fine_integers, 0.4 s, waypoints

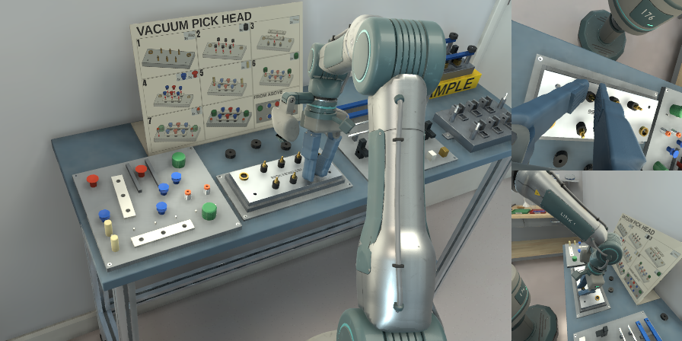R 488 -214 33, -33 22 -92, 6 98 21, 15. Camera -151 403 824, 60 -44 -67, -51 -86 11
48804,-21433,3273,-365,-27834,-3114,1481

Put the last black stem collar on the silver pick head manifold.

48765,-21475,3240,-367,-27839,-3108,3052
